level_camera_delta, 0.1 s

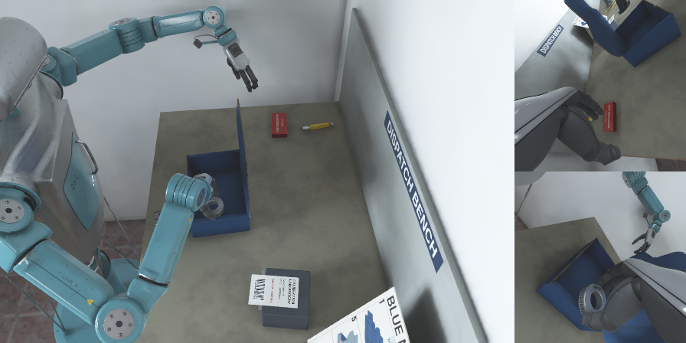R -148 912 664, 24 97 2, -8 0 100, 49, tips 15 15 125, 22 79 125, 4 79 125. L -73 903 1155, 17 98 10, -57 2 82, 62, tips 15 -8 124, 21 -86 126, 4 -85 125. Base. Camera 1046, -3 76 65, 100 3 0

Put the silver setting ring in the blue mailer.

R476513542500499500485t505539488i499473494m501484496 L500500500500500500501t500500500i500500500m500500500 B500500500
